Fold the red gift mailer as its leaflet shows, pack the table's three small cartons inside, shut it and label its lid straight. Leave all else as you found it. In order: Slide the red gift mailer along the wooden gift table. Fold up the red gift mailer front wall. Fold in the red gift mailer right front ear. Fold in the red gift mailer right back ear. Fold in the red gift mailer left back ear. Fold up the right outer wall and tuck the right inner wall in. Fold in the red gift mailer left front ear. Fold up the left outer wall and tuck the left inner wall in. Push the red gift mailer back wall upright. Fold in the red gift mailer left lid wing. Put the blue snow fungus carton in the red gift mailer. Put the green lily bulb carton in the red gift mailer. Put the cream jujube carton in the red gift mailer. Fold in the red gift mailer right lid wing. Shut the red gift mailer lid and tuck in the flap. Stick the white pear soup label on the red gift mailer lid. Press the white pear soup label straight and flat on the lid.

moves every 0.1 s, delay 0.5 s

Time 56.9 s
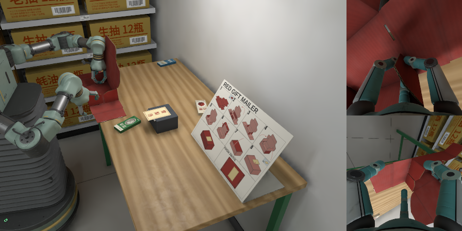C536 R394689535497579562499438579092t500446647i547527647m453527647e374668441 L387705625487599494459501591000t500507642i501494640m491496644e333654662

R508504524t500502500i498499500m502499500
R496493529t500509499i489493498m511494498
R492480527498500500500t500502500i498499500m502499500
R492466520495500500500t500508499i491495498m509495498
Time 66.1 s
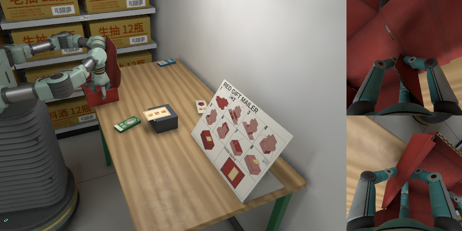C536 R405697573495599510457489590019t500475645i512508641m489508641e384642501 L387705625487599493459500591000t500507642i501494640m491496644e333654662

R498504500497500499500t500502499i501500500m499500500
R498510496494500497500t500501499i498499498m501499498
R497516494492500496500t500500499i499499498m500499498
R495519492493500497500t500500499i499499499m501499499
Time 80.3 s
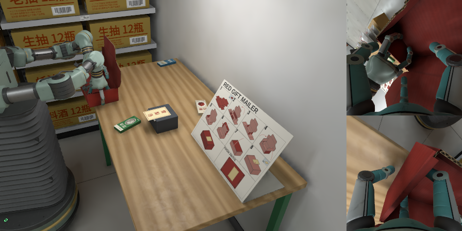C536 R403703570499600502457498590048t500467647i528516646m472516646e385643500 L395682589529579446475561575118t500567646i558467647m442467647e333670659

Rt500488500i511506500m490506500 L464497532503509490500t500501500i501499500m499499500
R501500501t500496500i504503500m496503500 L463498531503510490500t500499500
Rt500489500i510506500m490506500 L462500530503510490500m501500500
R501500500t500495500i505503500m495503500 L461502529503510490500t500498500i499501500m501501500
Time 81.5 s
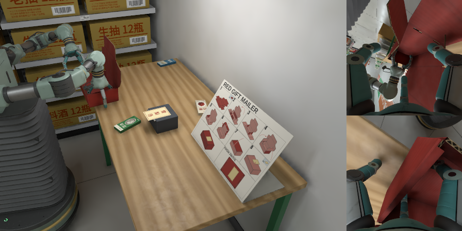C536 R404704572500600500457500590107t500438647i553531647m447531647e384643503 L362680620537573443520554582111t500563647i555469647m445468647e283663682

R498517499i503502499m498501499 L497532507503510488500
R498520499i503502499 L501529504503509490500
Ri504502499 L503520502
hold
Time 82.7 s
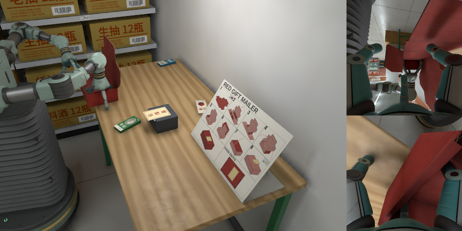C536 R405706572499600503457497590135t500423646i565537646m435538646e384645504 L352697629541567438553537576106t500561647i553470647m448470647e260646681

Rm500500501
Ri498500501
hold
Ri497500501m501499500
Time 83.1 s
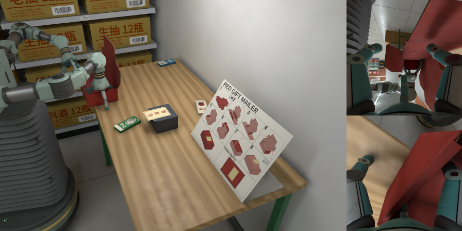C536 R405706572499600502457498590140t500423646i569539646m433539646e384645504 L352697629541567438553537576106t500561647i553470647m448470647e260646681

Rt500504501
R498516499i496499501m502499500
R498514499i495499502
Rm503498501
Rt500505501i494498502m503498502
hold
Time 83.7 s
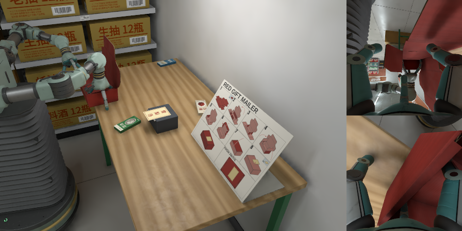C536 R405706572499600502457498590140t500423646i569539646m432539646e384645504 L352697629541567438553537576106t500561647i553470647m448470647e261646681

Ri493498502m504498502
hold
Rt500506502i492497503m505497502
Ri491497503 L503499492
L509499476
Ri490497504m506497503 L519499472500499500500
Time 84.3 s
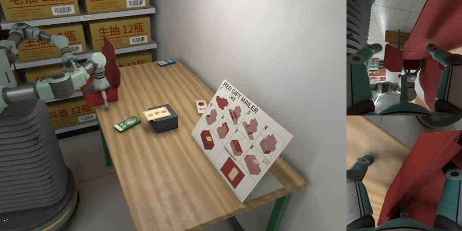C536 R405706572499600502457498590140t500423646i569539645m432539646e384645504 L352697629541567438553537576106t500561647i553470647m448470647e261646681

Rt500507502i490496504m507497503 L531499488
Ri489496504 L541499510
L547499526500501500500
Ri488495504m508496503 L548499524500505500500
L544499510500511500500
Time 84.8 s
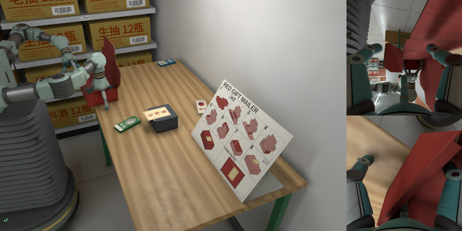C536 R405706572499600502457498590140t500423646i569539645m432539646e384645504 L354697626541567438553537576106t500561647i553470647m448470647e262648682

Ri487495504m509496503 L538499489500513500500i499501500
Rt500507501m509496502 L533499469500511499500i499502500
L528500457t500497500i497502500m502501500
Ri486495504m510496503 L525500453t500493500i492503501m507504500
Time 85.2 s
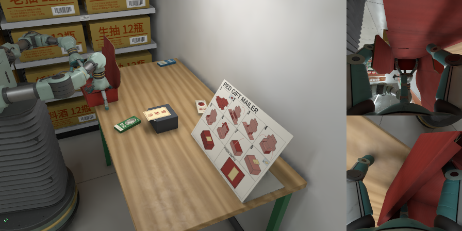C536 R405706572499600502457498590140t500423647i568539646m432539646e384645504 L366697628541567438553537576107t500561647i554469647m448470647e272661682

Rt500507502i485495504m510496503 L521501455500500500500t500492500m508504500
L517500462t500493500i491503501m507504500
Ri484494504m511496503 L513501470t500495500i491503500m507504500
L510501478
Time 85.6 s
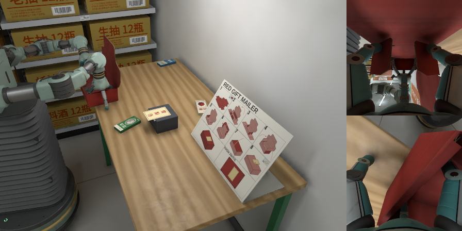C536 R405706572499600502457498590140t500423646i568539646m432539646e384645504 L377697627534567434561538570106t500561647i554470647m448470647e289672679

Ri483494504m512496503 L507501486t500501500i498500500m500501500
L504500491t500503500i503498500m497498500
Ri482494504m513496503 Lt500504500i504497500m495497500
Lt500504500i505496500m495497500
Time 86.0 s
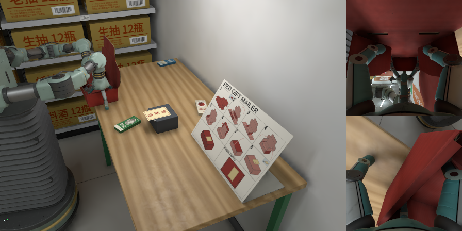C536 R405706572499600502457498590139t500424646i569539646m432538646e384645504 L384697613533567433563537568089t500553647i546474647m455474647e301677675

Ri481493504 Lt500504500m496498500
Rt500506502m513496503 Li504497500m497498500
Ri480493505 Lt500503500
Rm513496504 Lm498499500
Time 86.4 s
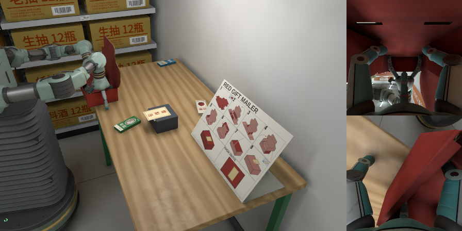C536 R405706572499600502456498590139t500424646i568539646m432538646e384645504 L387698608533567433563537568086t500553647i544476647m456475647e305678673

Ri479493505 Li502498499
Rm512497504
hold
Ri478492504 Li502498500
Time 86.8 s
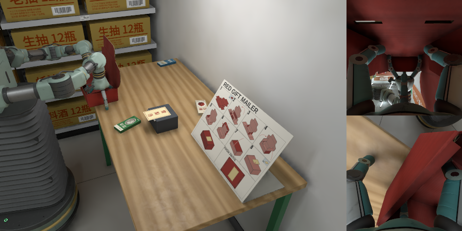C536 R405706572499600502456498590138t500424647i568539646m434538646e384645504 L387698608533567433563537568095t500556647i547473647m452472647e305679673

Rt500505501 L498499503t500502500
L495498510
Ri479492504 L490496520
L484494533t500501500m499499500
L479494542t500497500i497501500m502501500
Ri481493505 L476494548t500492500i491505500m509505500
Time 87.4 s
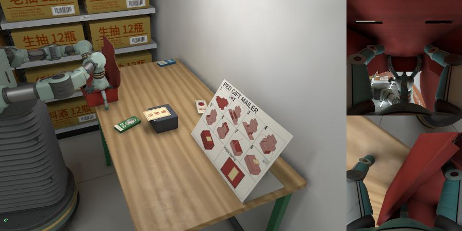C536 R405706572500600502456498590137t500424647i568539646m434538647e384645504 L387698608533567433563537568097t500557647i548473647m451472647e305679673

Rt500504501i482493505 L479495542t500486499i484509498m516509498
Ri483493505 L486496528t500486499i483510498m517510498
Ri484494504m511497502 Lt500505500i506496500m494497500
Rt500503501i485494504 Li512493501
